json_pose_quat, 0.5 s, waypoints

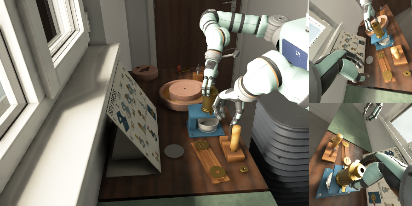R 452 45 186, 0 0 -100, 53 85 0, 53, tips 12 6 104, 18 73 105, 4 72 105. L 467 331 252, 0 0 -100, -58 82 0, 25, tips 13 -20 104, 18 -58 105, 3 -58 105. Base. Camera 668 903 661, 0 -86 -52, -100 3 -5
{"right": {"position": [0.452, 0.045, 0.186], "rotation": [0.002, -0.274, -0.962, 0.000], "gripper": 0.053, "thumb": [0.012, 0.006, 0.104], "index": [0.018, 0.073, 0.105], "middle": [0.004, 0.072, 0.105]}, "left": {"position": [0.467, 0.331, 0.252], "rotation": [0.001, 0.304, -0.953, 0.000], "gripper": 0.025, "thumb": [0.013, -0.020, 0.104], "index": [0.018, -0.058, 0.105], "middle": [0.003, -0.058, 0.105]}, "base": [0.000, 0.000, 0.000]}

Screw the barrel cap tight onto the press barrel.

{"right": {"position": [0.453, 0.046, 0.186], "rotation": [0.001, -0.704, -0.710, -0.001], "gripper": 0.038, "thumb": [0.015, 0.022, 0.103], "index": [0.018, 0.061, 0.104], "middle": [0.004, 0.066, 0.104]}, "left": {"position": [0.467, 0.331, 0.251], "rotation": [0.001, 0.309, -0.951, 0.003], "thumb": [0.013, -0.021, 0.104], "index": [0.018, -0.059, 0.105]}}
